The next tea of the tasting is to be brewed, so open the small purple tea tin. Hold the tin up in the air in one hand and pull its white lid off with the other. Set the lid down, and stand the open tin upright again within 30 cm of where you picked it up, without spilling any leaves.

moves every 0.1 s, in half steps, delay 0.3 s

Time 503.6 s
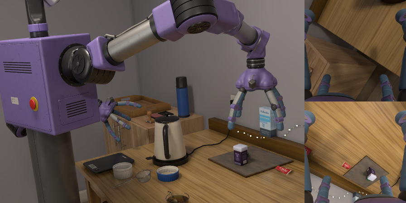C512 R582592566500600500460500592195t500390679i609500679m500609679r391500679 L455635751580560501505495400195t500610679i610500679m500390679r390500679

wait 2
R501504503502498501500
R504508508506496500500
R505514510511494500500
R507518515515492499500
R509522521519488501500
R510524525522486499500
R511526528524486498500
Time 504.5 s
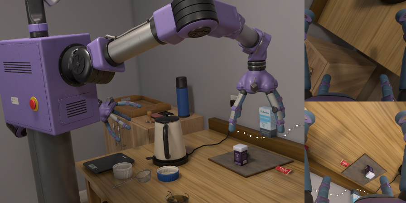C512 R583594568500600506457495590195t500390679i609500679m500609679r391500679 L455635751580560501505495400195t500610679i610500679m500390679r390500679

R512528532527484495500
R515530535528484493500
R516530538531484492500
R516530538531484490500
R515530540530486488500
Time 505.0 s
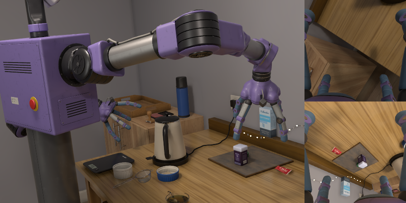C512 R585601576499596527445477580195t500390679i609500679m500609679r391500679 L455635751580560501505495400195t500610679i610500679m500390679r390500679

R515528540528488487500
R518524539529490485500
R517524536526490486500
R514522533523492485500
R512518532520494486500
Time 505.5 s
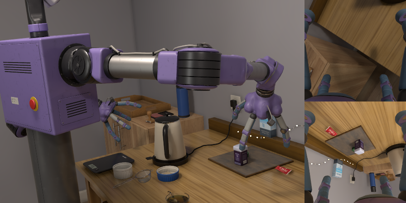C512 R589608587502585552431464563195t500390679i609500679m500609679r391500679 L455635751580560501505495400195t500610679i610500679m500390679r390500679

R510516525517496487500
R509514521515496488500
R507510515512498492500
R504506512508500495500
R502504507503500497500
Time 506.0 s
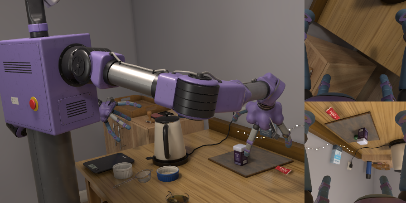C512 R593613595508573568423462551195t500390679i609500679m500609679r391500679 L455635751580560501505495400195t500610679i610500679m500390679r390500679

R501502503
hold
hold
hold
R504504512500504500500t500512500i488500500m500488500r512500500 L512488496498504495500
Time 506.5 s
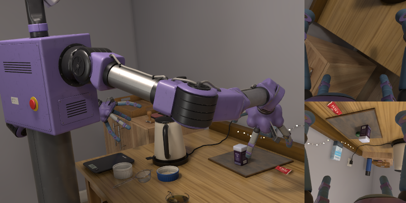C512 R594614597510570571421462548195t500390679i609500679m500609679r391500679 L455635751580560501505495400195t500610679i610500679m500390679r390500679

R510506525499506502500 L529476491497508490500
R514502543499508504500t500510499i489500499m500489499r511500499 L545462489495512485500
R513494556499508504500t500506499i490500499m500490499r510500499 L557448485495516479500
R515486569500508506500t500505500i489500500m500489500r511500500 L564438481496520475500
R518480579498506506500t500506500i488500500m500488500r512500500 L571430481498522471500
R520478584495504507500t500507500i487500500m500487500r513500500 L573428482497522469500
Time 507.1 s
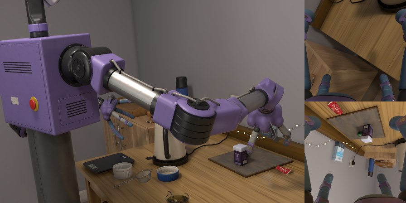C512 R596615602511570570423461551174t500403679i597500679m500597679r403500679 L460630750584555495499492400195t500610679i610500679m500390679r390500679

R521480587493504508500t500508500i488500500m500488500r512500500 L573428480497522469500
R525492588488506508500t500508500i488500500m500488500r512500500 L574426478498520470500
R525504588483506511500t500509500i488500500m500488500r512500500 L574428478501518468500
R518516583477506511500t500509500i488500500m500488500r512500500 L574430478502518467500
R510526578472506511500t500510500i488500500m500488500r512500500 L577432475500518466500
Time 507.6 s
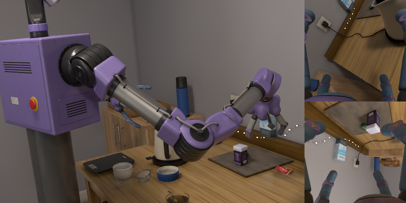C512 R600610623510573568428458555145t500413679i578500679m500578679r422500679 L479611744592531476477493403195t500610679i610500679m500390679r390500679

R500536568471506510500t500510500i488500500m500488500r512500500 L581436472499516468500
R494538557471506510500t500511500i495500500m500495500r505500500 L582442468499514468500
R485540546469506508500t500512500i495500500m500495500r505500500 L582444462497512467500
R481538540468506505500t500512500i496500500m500496500r504500500 L582448458497512467500
R477538534469504503500t500503500i494500499m500494499r506500499 L581452453495510468500
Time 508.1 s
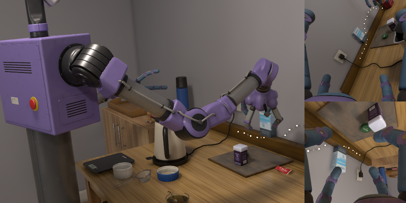C512 R604615644504586551435463567112t500428679i560500679m500560679r440500679 L500591737592503461460503408195t500610679i610500679m500390679r390500679

R473534528469504503500t500514496i475500493m500475493r525500493 L581456447493510468500
R471530521468502501500t500505499i494500499m500494499r506500499 L579458442490508469500
R470526519468500499500t500518496i481500494m500481494r519500494 L577458441488506468500
R472520513473500499500t500496502i513500503m500513503r487500503 L568462442487504472500
R478516509477500498500m500514503 L559466445487502476500
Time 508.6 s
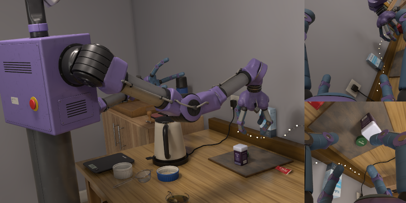C512 R598626654499597525440479578085t500444678i548500677m500548677r452500677 L522577724583474451453513413195t500610679i610500679m500390679r390500679

R485510507484500498500 L541476458490500481500
R488506504489500500500 L527484474492500486500
L513494488
Ri501500501r499500501
R500502500
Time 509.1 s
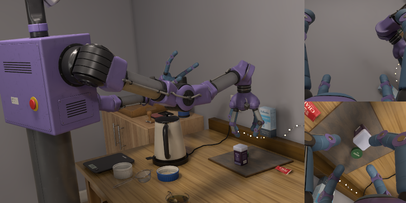C512 R592631656500600502440498580087t500446678i552500678m500553678r448500678 L538566709572449452453516413195t500610679i610500679m500390679r390500679

hold
hold
Li505500498r495500498
Li517500493r483500493
Li520500490r480500490
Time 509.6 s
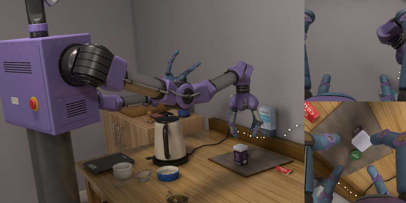C512 R591631656500600500440500580090t500445679i555500679m500555678r445500679 L540565708570446453454515413195t500610679i610500679m500390679r390500679

Li521500488r479500488
Li516500489r484500489
Li514500490r486500490
Li511500492r489500492
hold
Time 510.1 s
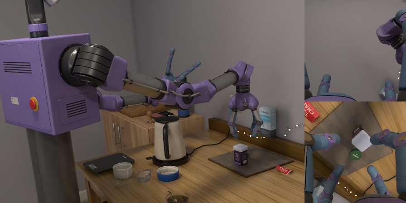C512 R591631656500600500440500580090t500445679i555500679m500555678r445500679 L540565708570446453454515413195t500610679i633500667m500390679r367500667

Lt500495500m500505500
R494510500 Lt500488500m500512500
R485524499500502500500 Lt500489500m500512500
R479540499 Lt500491500m500511500
R477548498 Lt500494500m500511500
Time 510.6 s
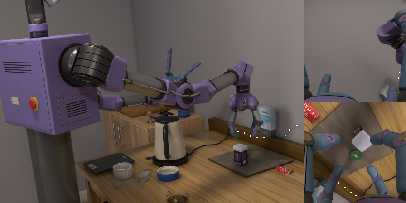C512 R591631656500600500440500580090t500445679i555500679m500555678r445500679 L540565708570446453454515413193t500606679i645500659m500394679r355500659

R481550499 Lt500495500m500511500
R489546500 Lt500495500m500511500
R496538499 Lt500493500m500511500
R499530497 Lt500492500m500511500
R500516500 Lt500492500m500511500
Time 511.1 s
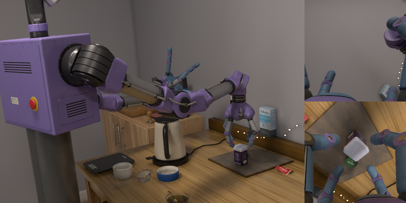C512 R586643656500600500441500581090t500445679i555500679m500555678r445500679 L540565708570446453454515413160t500592679i645500659m500413679r355500659

R500504500501502498500 Lt500492500m500512500
Lt500492500m500512500
R500500500t500504501i495500500m500496501r505500500 Lt500492500m500512500
Lt500492500m500512500
Rt500505500i494500500m500495500r506500500 Lt500492500m500512500
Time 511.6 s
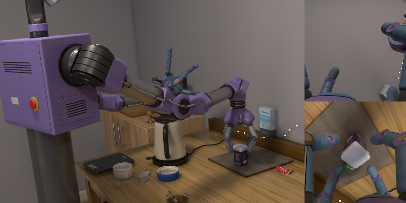C512 R586648656500600500442500581090t500445679i555500679m500555678r445500679 L540565708570446453454515413130t500580679i645500659m500430679r355500659

Rt500506500i494500500m500494500r506500500 Lt500489500m500512500
Rt500506500i494500500m500494500r506500500 Lt500488500m500513500
Rt500506500i494500500m500495500r506500500 Lt500488500m500507500
Rt500506500i494500500m500494500r506500500 Lt500487500m500506500
Rt500506500i494500500m500494500r506500500 Lt500487500m500504500
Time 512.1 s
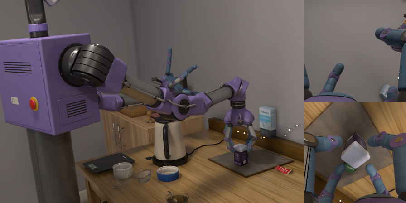C512 R586648656500600500442500581076t500452679i547500679m500548679r453500679 L540565708570446453454515413097t500565679i645500659m500448679r355500659

Rt500506500i494500500m500494500r506500500 Lm500501500
Rt500506500i494500500m500494500r506500500 Lt500491497i499500500m500515495r501500500
Rt500506500i494500500m500494500r506500500 Lt500496500i501500499m500501500r499500499
Rt500506500i494500500m500494500r506500500 Lt500490497i500500499m500513496r500500499
Rt500506500i494500500m500494500r506500500 Lt500500501i505500496m500494502r495500496
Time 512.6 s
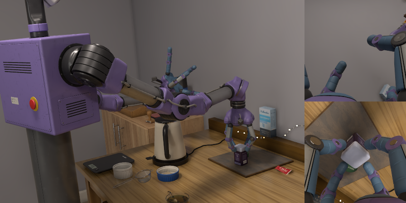C512 R586648656500600500442500581058t500462679i538500679m500540679r462500679 L540565708570446453454515413070t500546679i645500659m500457679r355500659

Rt500506500i494500500m500494500r506500500
Rt500502499i497500499m500498499r503500499
Rt500515492i478500489m500479489r522500489
Rt500529482i459500473m500459474r541500473
Rt500539472i446500456m500447458r554500456
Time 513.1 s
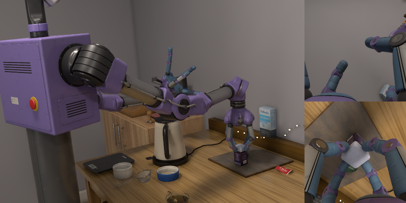C512 R586648656500600500442500581045t500469680i532500680m500534680r468500680 L540565708570446453454515413063t500542679i643500660m500459678r357500660

Rt500538474i447500458r553500458
hold
Rt500536475i448499459r552499459
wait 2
R501482503
R500462506502498501500 L500498500
R499444519510498502500
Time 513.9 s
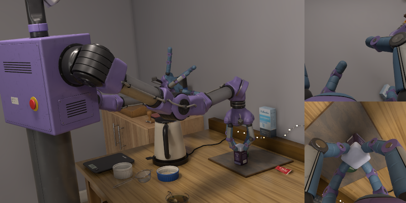C512 R586648656500600500442500581041t500472678i530501678m500532678r470501678 L540565708570446453454515413065t500543679i644500659m500458679r356500659

R500438530516498504500
R500432547524494505500
R499426561532492505500
R497422567537492505500 L498500499
R497418567537492505500
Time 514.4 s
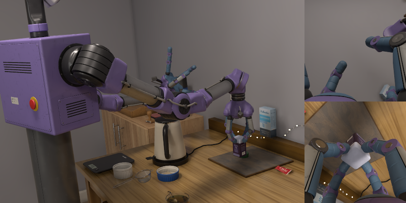C512 R586637660499600507441494580041t500472678i530501678m500532678r470501678 L540565708570446453454515413065t500543679i644500659m500458679r356500659

R494416562537490505500
R494412557535490504500
R493408555533490504500 L500498500500502500500
R489406553529490502500
R486406548525490503500
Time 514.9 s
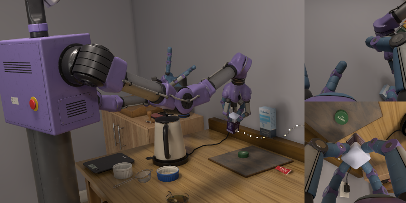C512 R585616678494593537435468569041t500472678i530501678m500532678r470501678 L540565708570446453454515413065t500543679i644500659m500458679r356500659

R482402544519488501500
R476402542509484499500
R467404539500482500500
R452408533491480501500
R437414526483480500500
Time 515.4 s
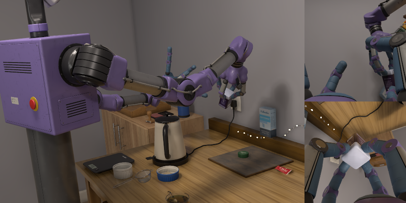C512 R581590692487581557430452553041t500472678i530501678m500532678r470501678 L540565708570446453453515413065t500543679i644500659m500458679r356500659

R425424517477478500500
R417434510475476499500
R421446505477480500500
R430456506481484499500
R441468510487490500500
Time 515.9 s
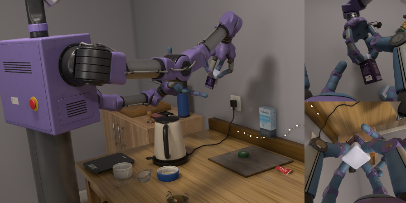C512 R567567700478586546421456544041t500472678i530501678m500532678r470501678 L540565708570446453453515413065t500543679i644500659m500458679r356500659

R447476517
R458482516498498499500
R470488512
R485494507
R495498502
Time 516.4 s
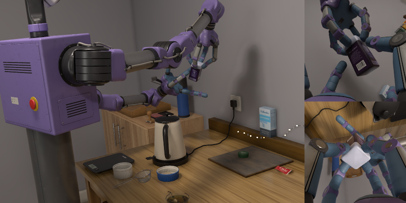C512 R549556702474592530416463539041t500472678i530501678m500532678r470501678 L540565708570446453453515413065t500543679i644500659m500458679r356500659

hold
hold
Lt500498500m500502500
Lt500495500m500505500
hold
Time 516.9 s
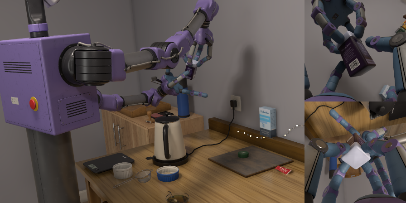C512 R544554704474592530415463539041t500472678i530501678m500532678r470501678 L540565708570446453453515413065t500543679i644500659m500458679r356500659

Lt500495500m500505500
Lt500495500m500505500
Rt500536476 Lt500495500m500505500
Lt500495500m500505500
Lt500495500m500505500
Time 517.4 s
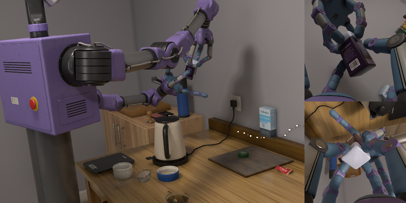C512 R544554704474592530416463539041t500472678i530501678m500532678r470501678 L540565708570446453453515413054t500536679i644500659m500463679r356500659

Lt500495500m500505500
Lt500501500m500502500
Lt500490495i500500499m500516492r500500499
Lt500474485i497500502m500537477r503500502
Lt500462474i494500505m500551460r506500505
R503492497 Lt500462474i494500505m500551459r506500505
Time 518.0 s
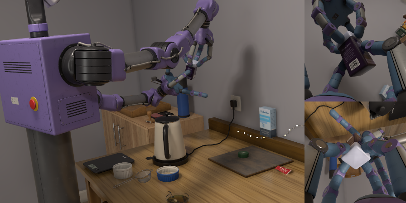C512 R544554704474592530416463539041t500472678i530501678m500532678r470501678 L540565708570446453453515413043t500531679i644500659m500469680r356500659

R505482493 Li495500504m500551459r505500504
R508472490 Li495500503r505500503
R510468491 Lt500464475i496500503r504500503
R507474492 Li497500502r503500502
R507474492 Li496500503r504500502
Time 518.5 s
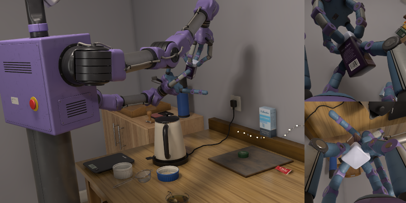C512 R545553703474592530416463539041t500472678i530501678m500532678r470501678 L540564708570446453453515413038t500528677i634500667m500471678r366500667

R507476492 Li498500501r502500501
R507478492 Lr503500501
R505486493 Lr505500503
Li497500502r506500503
Li496500502r506500503
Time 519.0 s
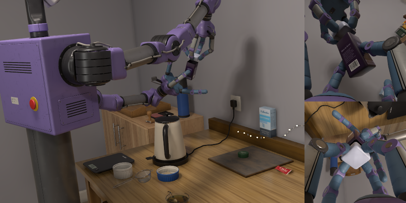C512 R547545701474592530416463539041t500472678i530501678m500532678r470501678 L540565708570446453453515413037t500528677i628500672m500471678r373500672

hold
Lr504500501
R510500502504502501500 Li497500502r504500501
R525500501510504502500 Li496500502r504500501
R550506497518510502500
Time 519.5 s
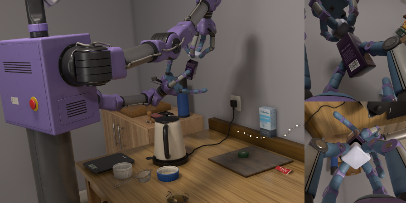C512 R547543700474592530416463539041t500472678i530501678m500532678r470501678 L540565708570446453453515413037t500528677i624500674m500471678r380500675

R569514498525514503500
R584530497527518501500 Lt500464476i498500500
R589546496529520502500
R580568496526520505500 Li497500501
R567586497521520508500
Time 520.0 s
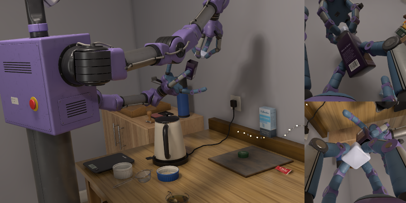C512 R557545701475587542419457540041t500472678i530501678m500532678r470501678 L540565708570446453453515413037t500528677i620500676m500471678r385500677

R548598498514520509500
R529606496507518511500t500535477i448499458m500447458r552499458
R520610492501516509500
R512610490495516507500
R507608488490514505500
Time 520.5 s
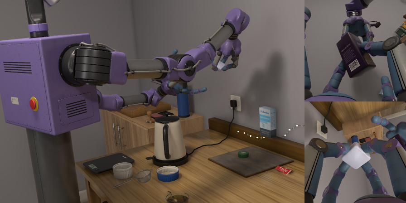C512 R576563701479576562429445544041t500472678i530501678m500532678r470501678 L540565708570447453453515413037t500528677i616500677m500471678r385500677

R504606484486512503500
R500606483483510500500
R497606480479508499500
R492604476477508498500
R491602471474508497500
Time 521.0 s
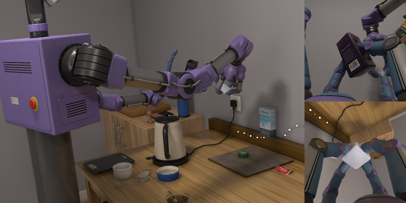C512 R580592697483578560439444556040t500471678i530501678m500532678r470501678 L540565708570446453453515413037t500528677i616500677m500471678r385500677

R487602465470506495500
R485598465467504492500
R481596459465502491500
R481592454465502491500
R479592452463502491500
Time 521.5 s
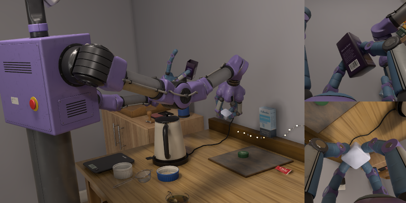C512 R578620690488590542442459571040t500471678i530501678m500532678r470501678 L540565708570446453453515413037t500528677i616500677m500471678r385500677

R479590452464502489500
R481588459469502491500
R486586467477500494500
R492570480487500495500
R495550492
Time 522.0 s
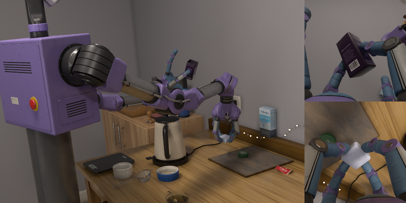C512 R573646676497599511442489580040t500471678i530501678m500532678r470501678 L540565708570446453453515413037t500528677i616500677m500471678r385500677

R499534497499500497500
R502522501
R501512503
Rt500532480i451499464m500451464r549499464
R500502500t500515492i475500487m500475487r525500487 Li499500500m500552458
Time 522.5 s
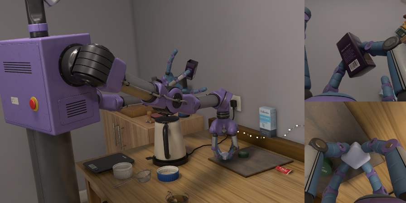C512 R571663671500600500442500581040t500471678i530501678m500532678r470501678 L540565708570446453453515413037t500528677i616500677m500471678r385500677

Rt500499500i500500501m500500501r500500501
Rt500498500i502500500m500502500r498500500
Rt500496500i504500500m500504500r496500500
Rt500492500i507500499m500507499r493500499
Rt500492500i508500499m500507499r492500499
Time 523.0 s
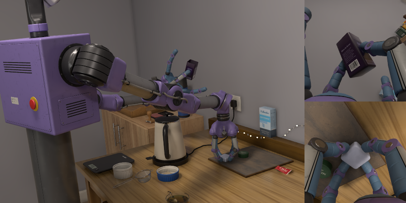C512 R571665671500600500442500581043t500470678i531500679m500533679r469500679 L540565708570446453453515413037t500528677i615500677m500471678r385500677

Rt500495500i505500500m500503500r495500500
hold
hold
R500482500
R501460503502500501500
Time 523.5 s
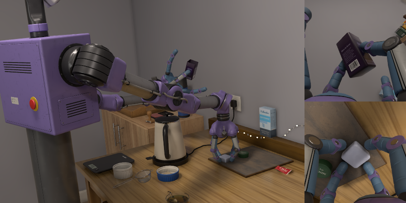C512 R571665671500600500442500581060t500460678i540500678m500540678r460500678 L540565708570446453453515413037t500528677i615500677m500471678r385500677

R506438513508500503500
R511422523515502506500
R516412538525502507500
R519412547533502508500
R520410550535502509500
